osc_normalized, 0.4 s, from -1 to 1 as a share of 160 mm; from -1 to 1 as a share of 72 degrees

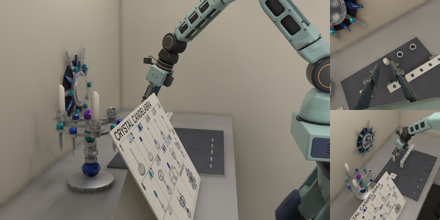R 633 -172 942, 41 -11 -91, -26 -96 0, 37. Base. Camera 338 1184 1268, 15 -96 -23, -99 -16 2

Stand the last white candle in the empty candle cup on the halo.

[0.002, -0.027, -0.026, 0.000, -0.002, -0.004, 0.46, 0.000, 0.000, 0.000]
